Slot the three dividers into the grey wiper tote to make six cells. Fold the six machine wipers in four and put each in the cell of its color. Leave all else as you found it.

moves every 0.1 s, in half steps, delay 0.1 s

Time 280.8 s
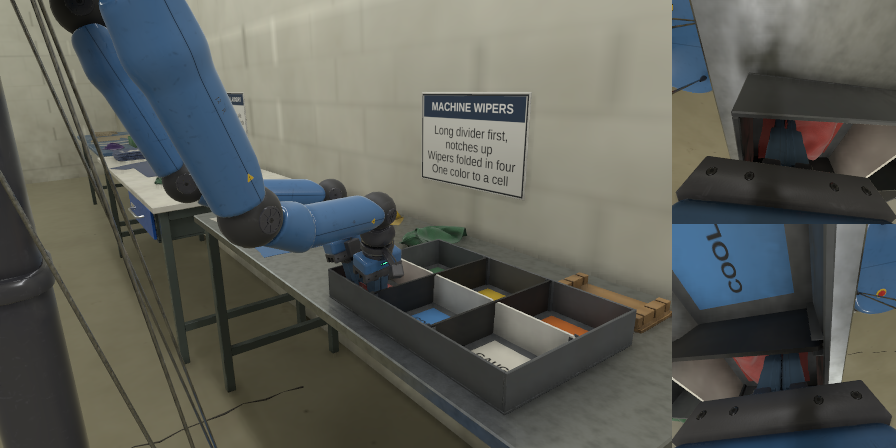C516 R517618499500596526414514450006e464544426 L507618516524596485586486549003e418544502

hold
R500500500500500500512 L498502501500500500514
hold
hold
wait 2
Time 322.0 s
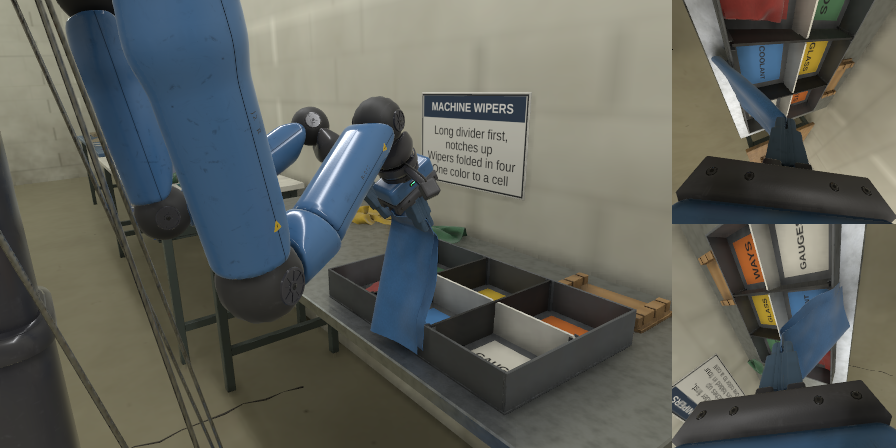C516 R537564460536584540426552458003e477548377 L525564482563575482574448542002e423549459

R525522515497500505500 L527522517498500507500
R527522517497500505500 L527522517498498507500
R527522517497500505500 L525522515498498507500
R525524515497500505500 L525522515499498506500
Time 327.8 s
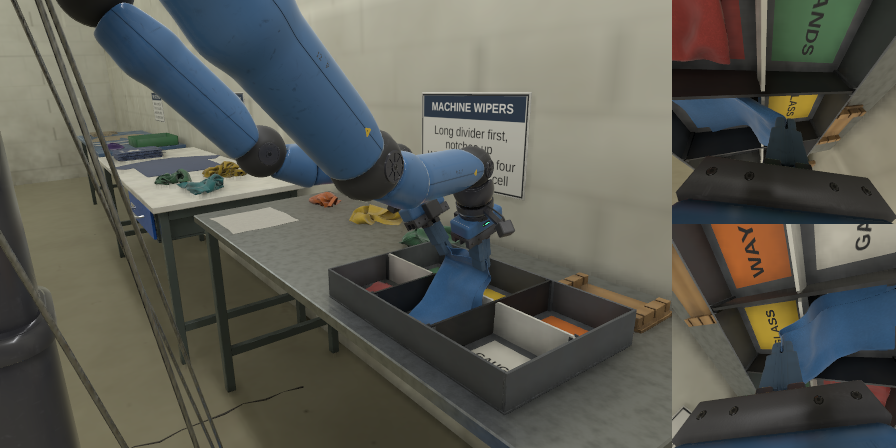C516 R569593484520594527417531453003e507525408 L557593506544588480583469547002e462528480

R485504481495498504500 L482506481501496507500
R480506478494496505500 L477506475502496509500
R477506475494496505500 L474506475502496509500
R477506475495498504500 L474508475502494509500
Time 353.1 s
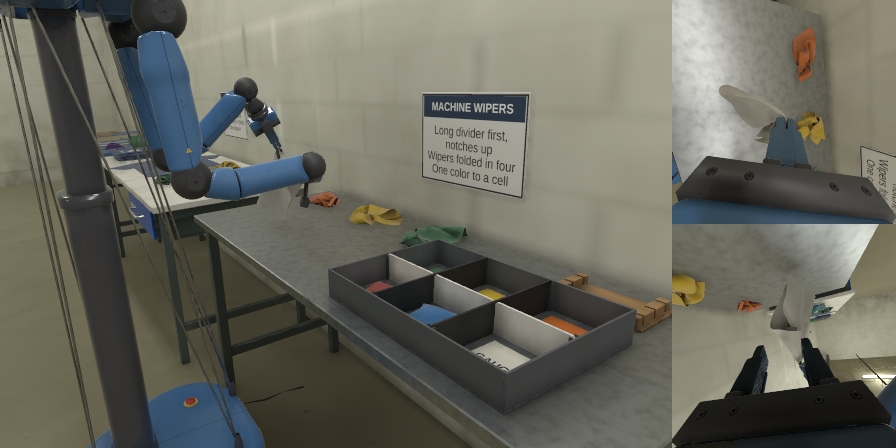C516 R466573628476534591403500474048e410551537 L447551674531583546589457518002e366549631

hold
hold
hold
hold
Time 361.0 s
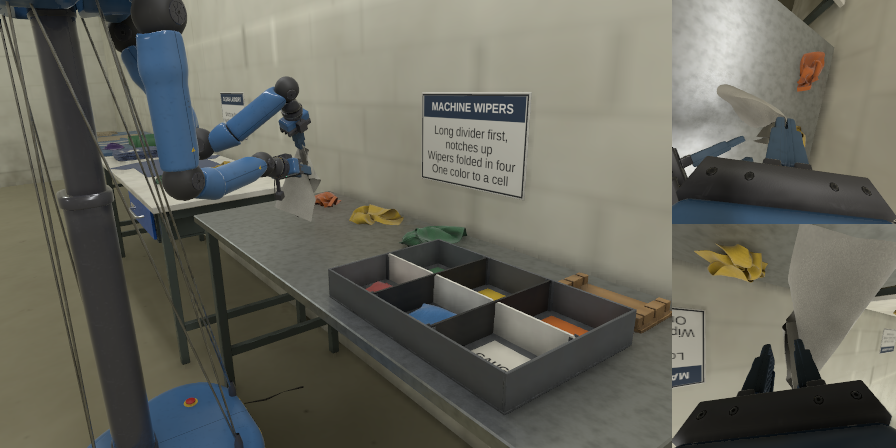C516 R471573657548528583413526542030e407551537 L467552671509583555573457553002e392541632

R513508526498500501500
R514510527
R514510527
R513508523
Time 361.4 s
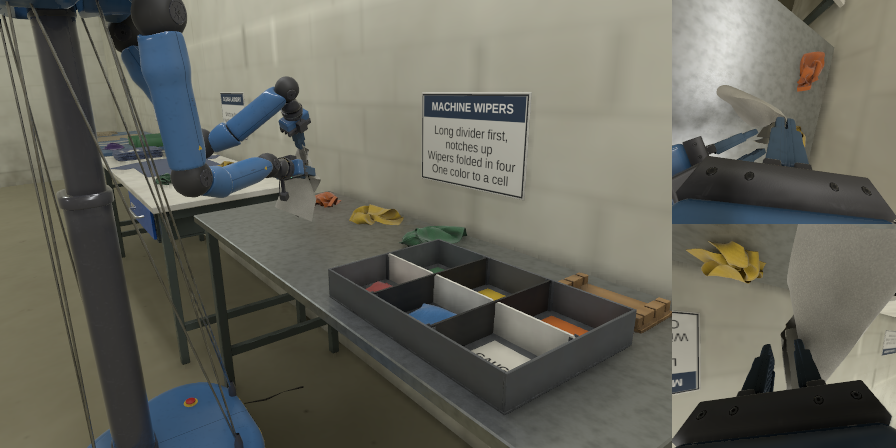C516 R474575662548529583413525541030e409550542 L467552671509583555573457553002e392541632

R511506517
R507504512
R505502509
R502500506
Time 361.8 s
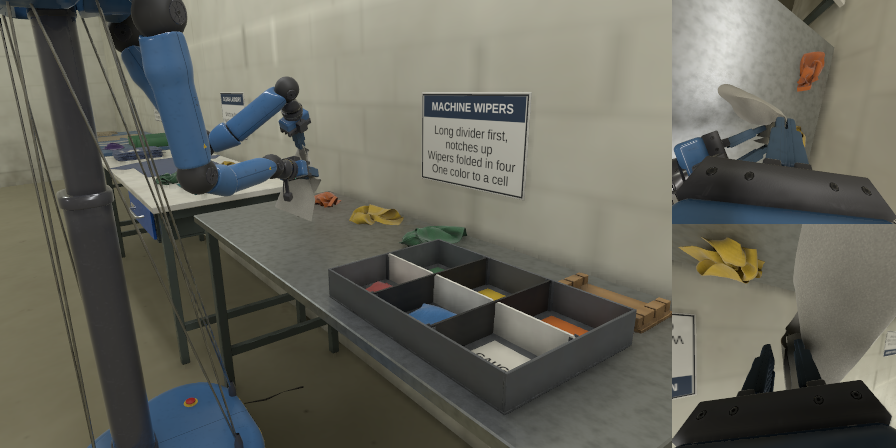C516 R476576666548529583413525541030e412550547 L467552671509583555573457553002e392541632

hold
hold
hold
hold
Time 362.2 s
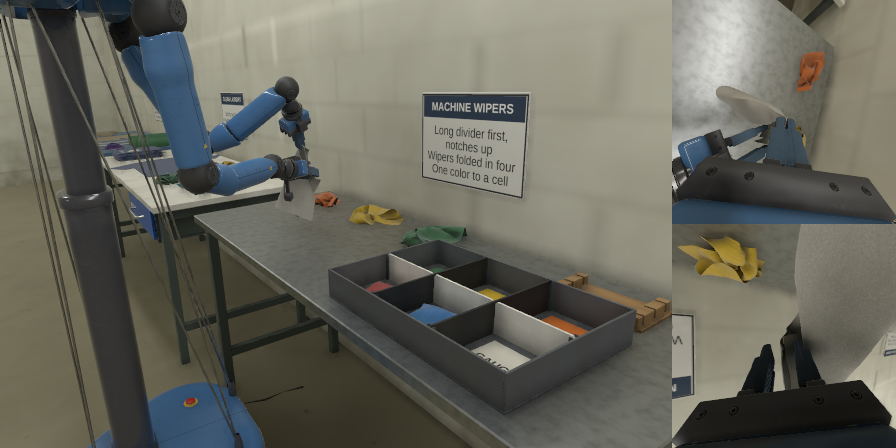C516 R476576667548529583413525541030e412550547 L467552671509583555573457553002e392541632

hold
hold
hold
hold
hold
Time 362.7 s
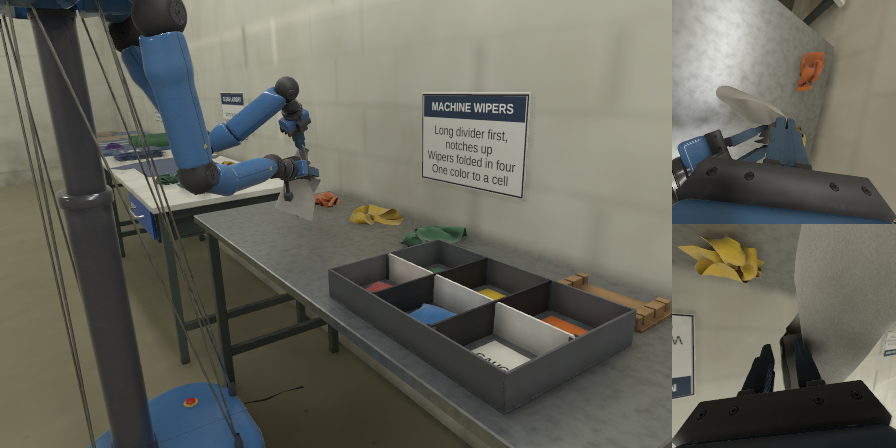C516 R476576667548529583413525541030e412550547 L467552671509583555573457553002e392541632

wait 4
R500500500500500500470
hold
hold
hold
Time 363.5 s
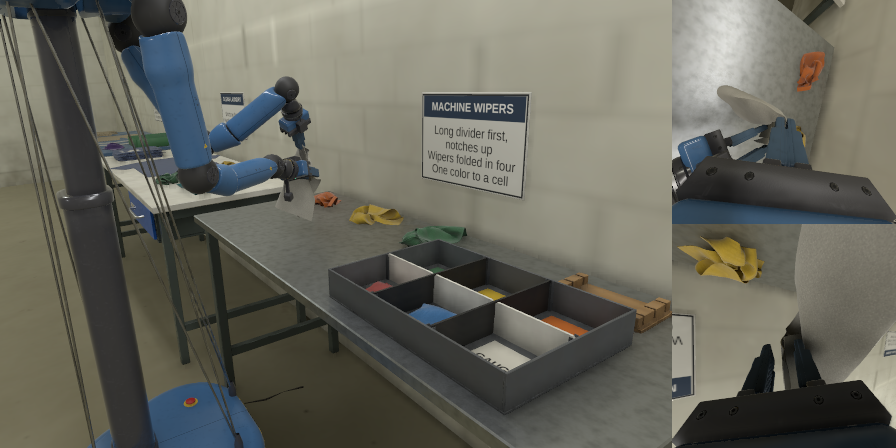C516 R476576667548529583413525541030e412550547 L467552671509583555573457553002e392541632

hold
hold
hold
hold
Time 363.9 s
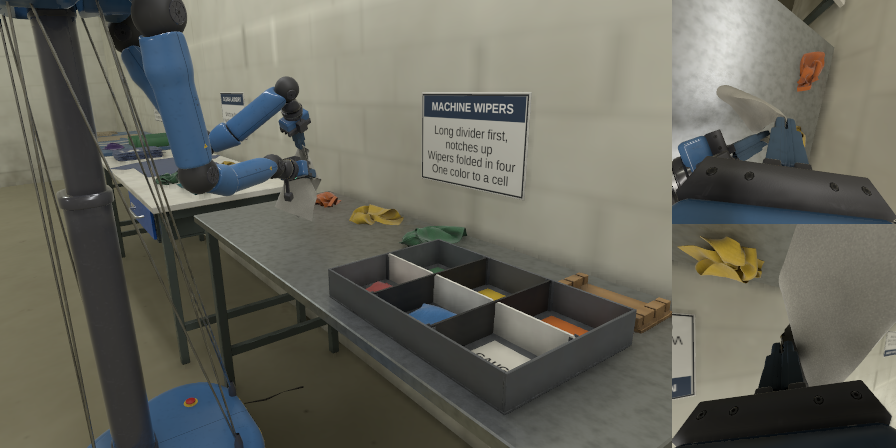C516 R476576667548529583413525541003e412550547 L467552671509583555573457553002e392541632

hold
hold
hold
hold
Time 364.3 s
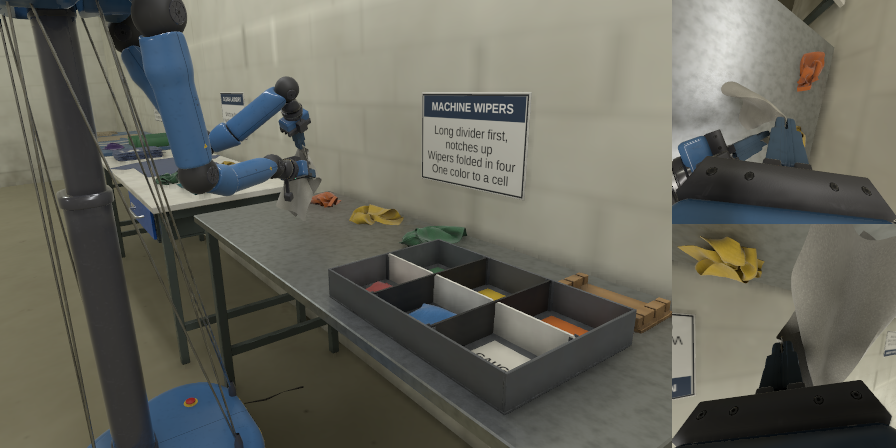C516 R476576667548529583413525541003e412550547 L467552671509583555573457553002e392541632

hold
hold
hold
hold
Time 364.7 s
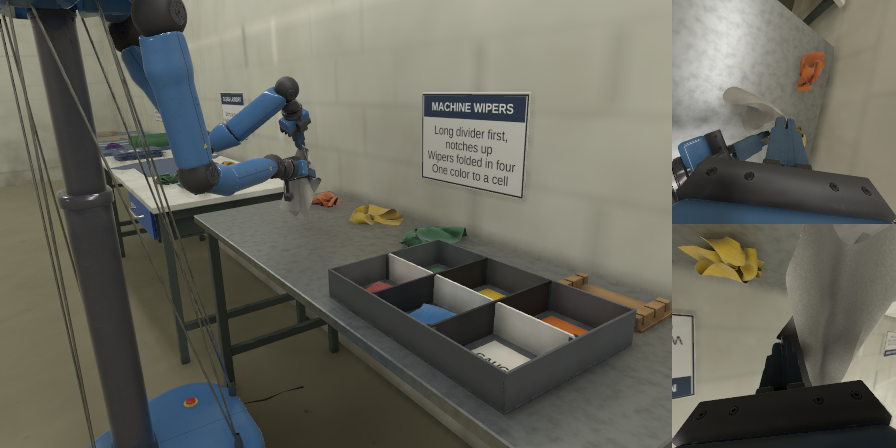C516 R476576667548529583413525541003e412550547 L467552671509583555573457553002e392541632

hold
hold
hold
hold
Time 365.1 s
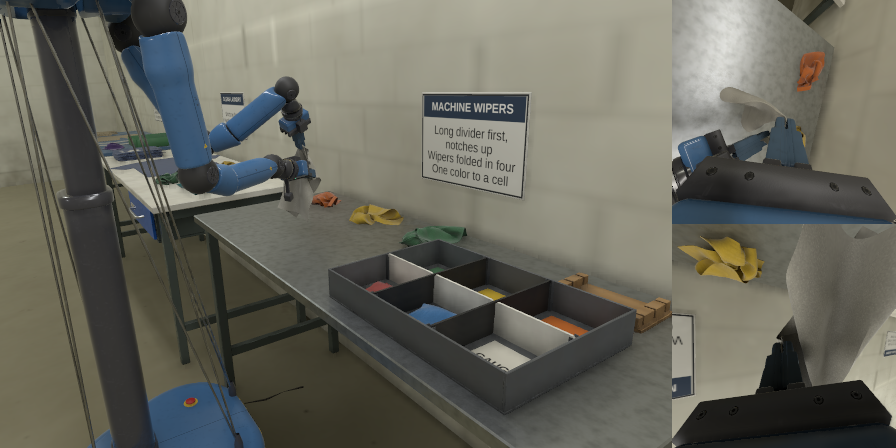C516 R476576667548529583413525541003e412550547 L467552671509583555573457553002e392541632

hold
hold
hold
hold
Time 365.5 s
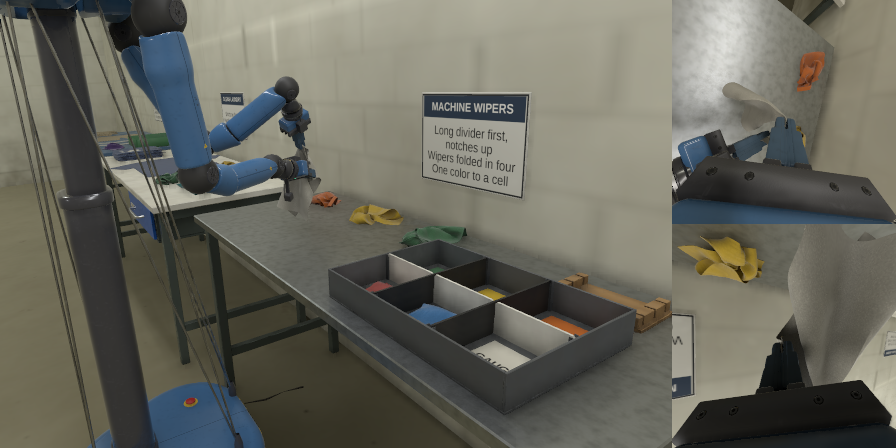C516 R476576667548529583413525541003e412550547 L467552671509583555573457553002e392541632

hold
hold
hold
hold
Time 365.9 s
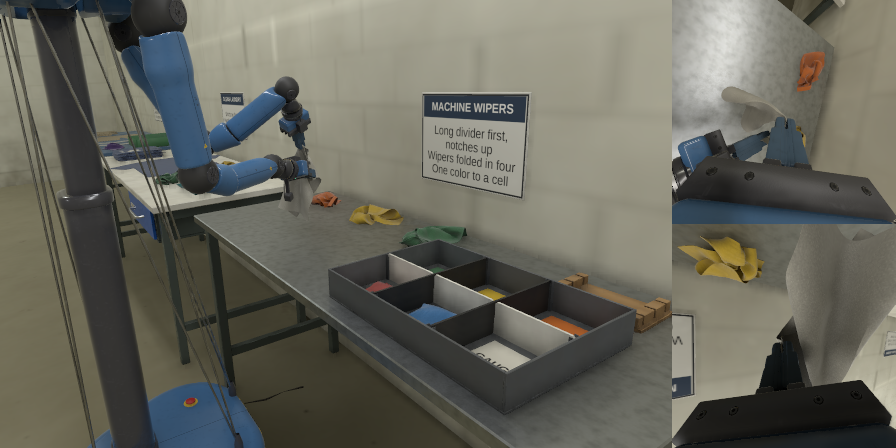C516 R476576667548529583413525541003e412550547 L467552671509583555573457553002e392541632

hold
hold
hold
hold
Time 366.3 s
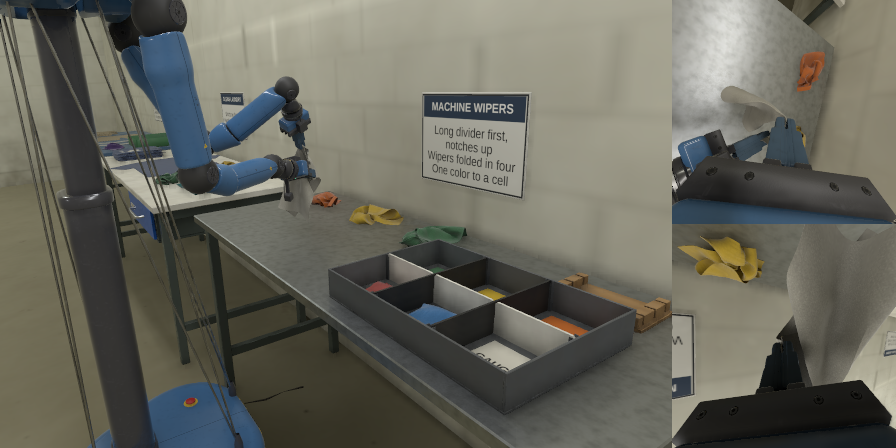C516 R476576667548529583413525541003e412550547 L467552671509583555573457553002e392541632

hold
hold
hold
hold
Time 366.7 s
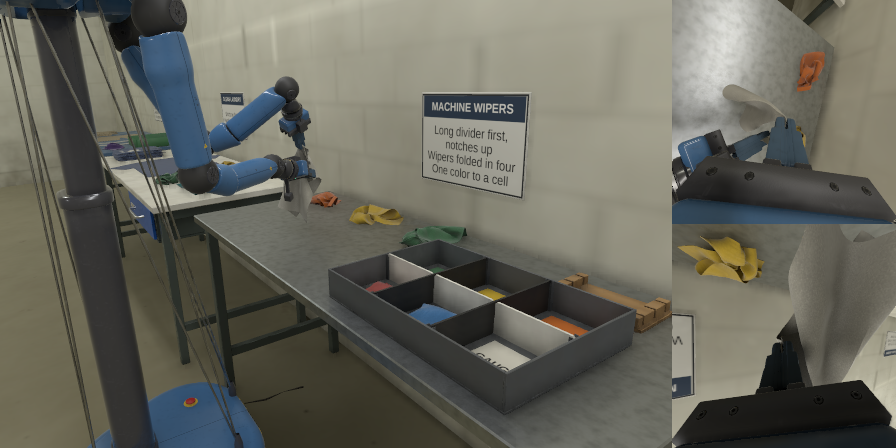C516 R476576667548529583413525541003e412550547 L467552671509583555573457553002e392541632

hold
hold
hold
hold
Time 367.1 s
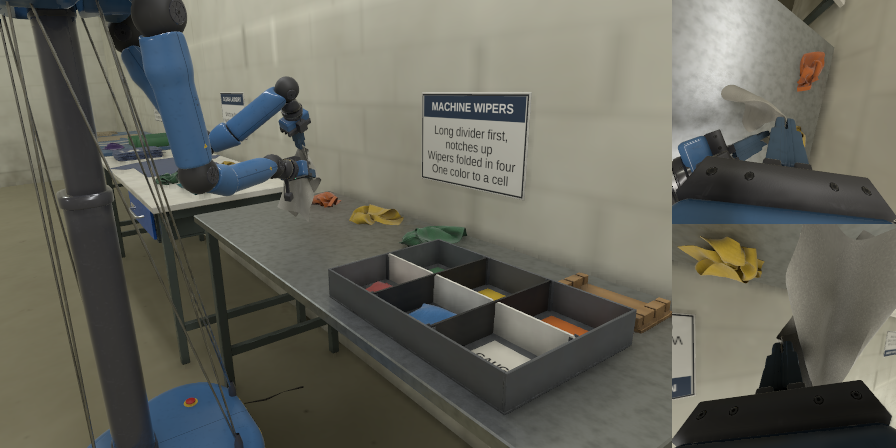C516 R476576667548529583413525541003e412550547 L467552671509583555573457553002e392541632

hold
hold
hold
R498494494496498498500 L496498495499502498500
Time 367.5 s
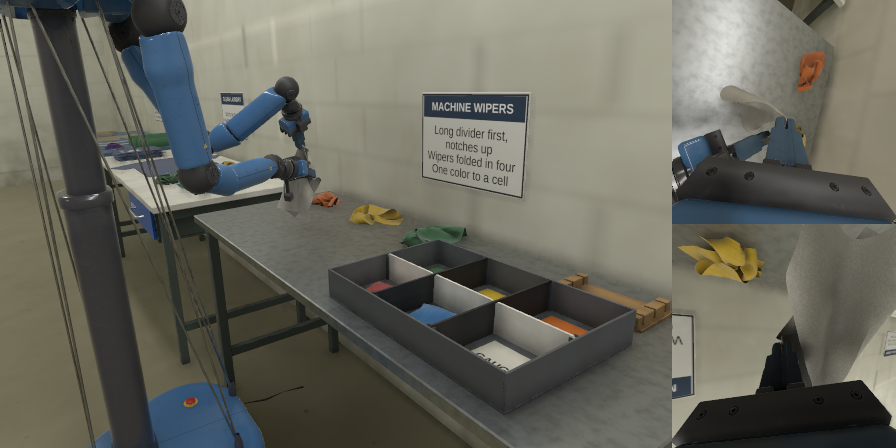C516 R476576667548529583413525541003e412550547 L467552671509583555573457553002e392541632

R497490487492498496500 L494494492496504495500
R494488479488496494500 L490492490494508492500
R493484475485494491500 L487492487491510489500
R492478468480494491500 L486488483490512485500
